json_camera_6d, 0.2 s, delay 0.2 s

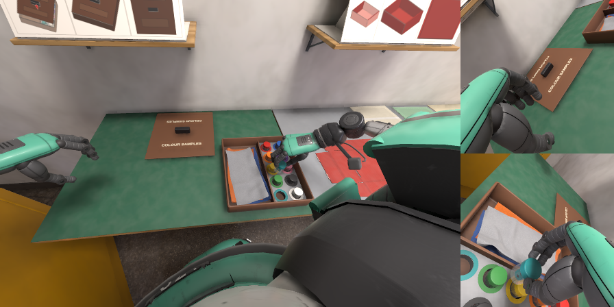R 182 34 537, -17 53 83, -98 -9 -15, 24, tips 15 26 124, 23 66 125, 6 64 125, -10 43 56, -22 42 51. L -363 32 373, 6 42 90, -45 82 -35, 50, tips 15 -14 124, 21 -79 126, 4 -79 125, -13 -79 122, -28 -82 109. Base. Head -30 48. Camera 560, 5 -61 -79
{"right": {"position": [0.182, 0.034, 0.537], "rotation": [0.001, 0.842, -0.540, -0.985, -0.093, -0.147], "gripper": 0.024, "thumb": [0.015, 0.026, 0.124], "index": [0.023, 0.066, 0.125], "middle": [0.006, 0.064, 0.125], "ring": [-0.010, 0.043, 0.056], "little": [-0.022, 0.042, 0.051]}, "left": {"position": [-0.363, 0.032, 0.373], "rotation": [0.892, 0.382, -0.242, -0.448, 0.821, -0.354], "gripper": 0.050, "thumb": [0.015, -0.014, 0.124], "index": [0.021, -0.079, 0.126], "middle": [0.004, -0.079, 0.125], "ring": [-0.013, -0.079, 0.122], "little": [-0.028, -0.082, 0.109]}, "base": [0.000, 0.000, 0.000], "head": [-0.522, 0.838]}

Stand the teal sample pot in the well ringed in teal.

{"right": {"position": [0.189, 0.087, 0.509], "rotation": [0.077, 0.837, -0.541, -0.981, -0.033, -0.190], "gripper": 0.010, "thumb": [0.016, 0.037, 0.122], "index": [0.022, 0.059, 0.123], "middle": [0.006, 0.061, 0.124], "ring": [-0.010, 0.042, 0.056], "little": [-0.021, 0.041, 0.051]}, "left": {"position": [-0.363, 0.032, 0.373], "rotation": [0.892, 0.382, -0.241, -0.448, 0.821, -0.353], "gripper": 0.050, "thumb": [0.015, -0.014, 0.124], "index": [0.021, -0.080, 0.126], "middle": [0.004, -0.079, 0.125], "ring": [-0.013, -0.080, 0.122], "little": [-0.028, -0.082, 0.109]}, "base": [0.000, 0.000, 0.001], "head": [-0.519, 0.838]}
